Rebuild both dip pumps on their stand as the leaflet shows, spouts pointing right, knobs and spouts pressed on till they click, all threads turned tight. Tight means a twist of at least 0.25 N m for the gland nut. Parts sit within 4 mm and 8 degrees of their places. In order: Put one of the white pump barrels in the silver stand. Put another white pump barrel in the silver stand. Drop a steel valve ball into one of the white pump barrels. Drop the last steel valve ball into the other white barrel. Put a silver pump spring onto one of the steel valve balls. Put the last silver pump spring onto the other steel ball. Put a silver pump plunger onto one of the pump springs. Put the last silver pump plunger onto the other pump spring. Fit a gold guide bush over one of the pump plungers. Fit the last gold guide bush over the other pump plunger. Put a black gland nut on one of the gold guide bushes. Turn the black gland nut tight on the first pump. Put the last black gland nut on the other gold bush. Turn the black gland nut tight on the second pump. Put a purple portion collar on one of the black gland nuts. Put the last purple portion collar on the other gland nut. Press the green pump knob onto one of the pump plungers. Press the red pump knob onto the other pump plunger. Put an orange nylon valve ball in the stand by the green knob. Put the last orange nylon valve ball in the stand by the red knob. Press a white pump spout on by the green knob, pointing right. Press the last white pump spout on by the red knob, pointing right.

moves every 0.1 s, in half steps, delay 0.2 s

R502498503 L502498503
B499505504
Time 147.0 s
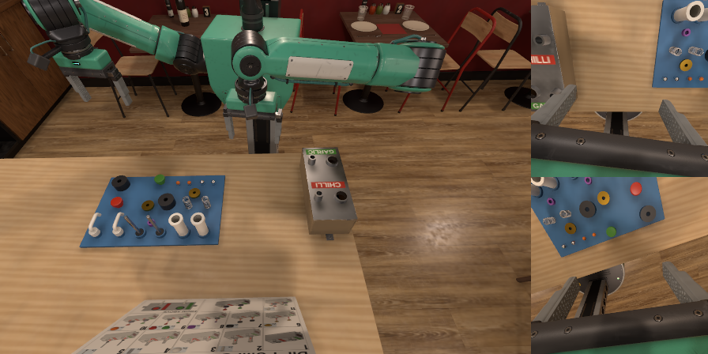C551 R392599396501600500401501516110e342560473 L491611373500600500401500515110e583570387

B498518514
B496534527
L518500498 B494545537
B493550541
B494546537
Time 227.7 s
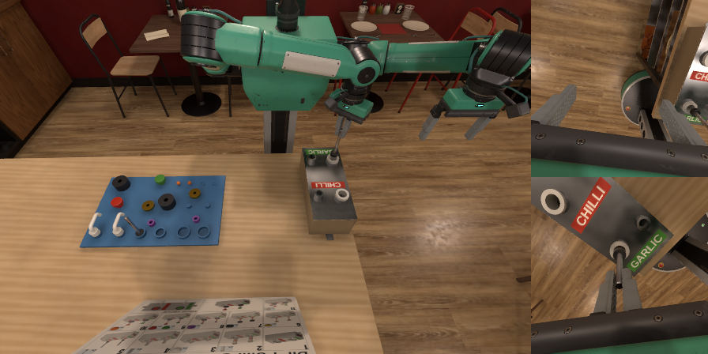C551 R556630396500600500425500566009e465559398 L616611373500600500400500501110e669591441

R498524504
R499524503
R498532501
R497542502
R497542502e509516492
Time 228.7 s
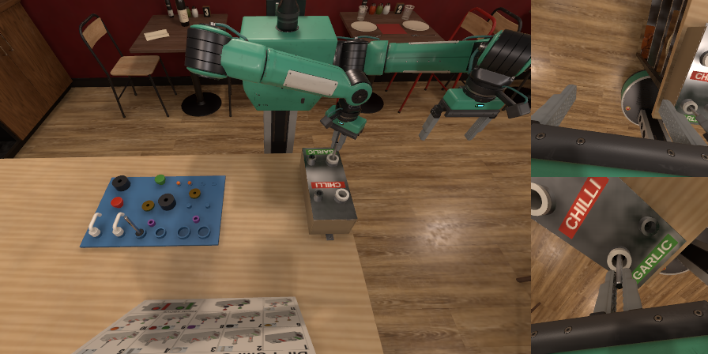C551 R556644396500600500425500566009e467564395 L616611373500600500400500501110e669591441

R498500501500500500517
hold
hold
hold
R498494504
R498480504
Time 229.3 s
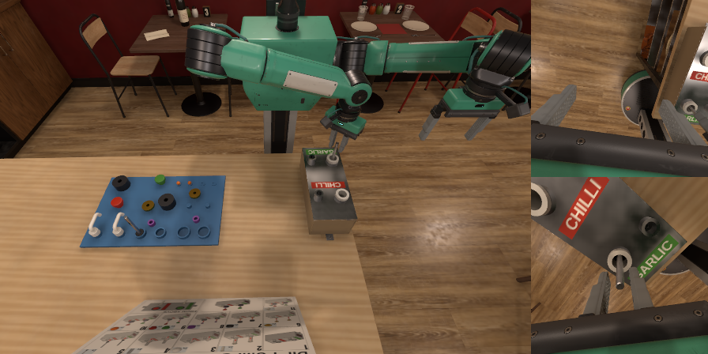C551 R556645396500600500425500566026e467564395 L617611373500600500400500501110e669591441

R494462501
R474446493
R447442484500502500500
R418456474
R397476468e403494504
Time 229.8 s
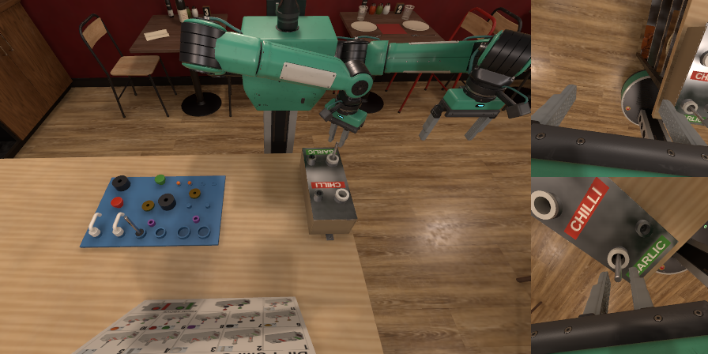C551 R551635394500600500425500566026e460561396 L617611373499600500400499501110e669591441

R388490464500502500500e398500507
R390494463e399506509
R391498465e401512512
R391500465501502502500e404516516
R388500464e404520520
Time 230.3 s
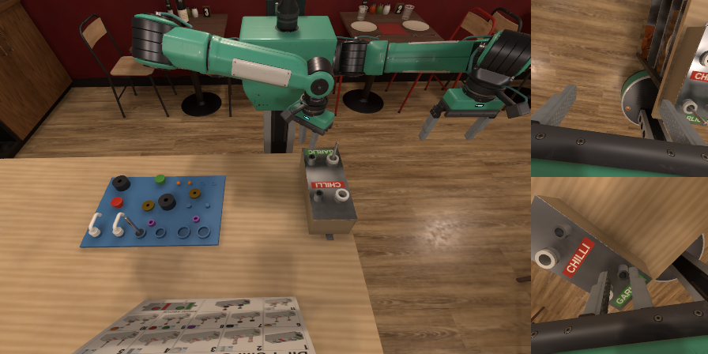C551 R524632385501600500426501567026e433561398 L616611373500600500400500501110e669591441

R390500463500502500500e407522525
R390502463500502500500e409524528
R390504463e416524531
R388506464499502503500
R391506465498502501500
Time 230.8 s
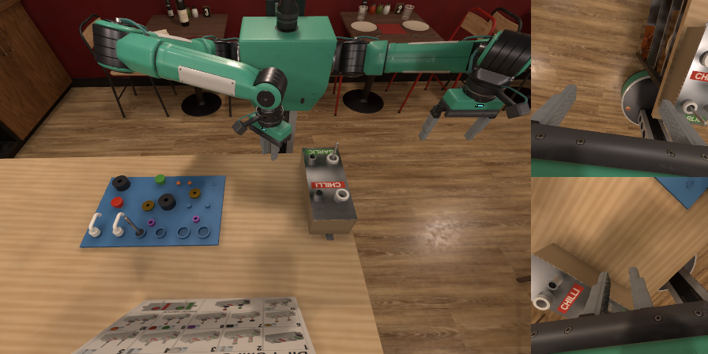C551 R495633375501600500427500568026e408566406 L616611373500600500400500501110e669591441

R391506465500504500500
R390508463e435530539
R388508464e440526540
R391508465498502501500e446528538
R392510464e451530535
